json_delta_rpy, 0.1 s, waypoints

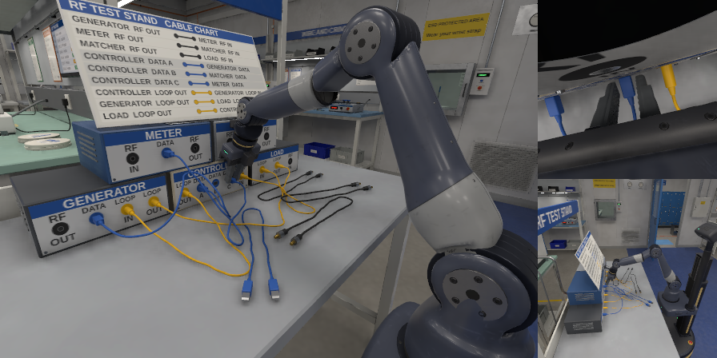R 671 -65 61, 42 -1 -91, 0 -100 2, 24. Base. Camera 86 426 319, 63 -71 -33, -74 -67 2

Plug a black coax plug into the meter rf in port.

{"arm": {"position": {"x": -14.0, "y": 0.8, "z": 20.3}, "rotation": {"roll": -0.1, "pitch": 0.1, "yaw": 0.0}}, "base": {"forward": -0.1, "left": 0.0, "turn_left": 0.0}}
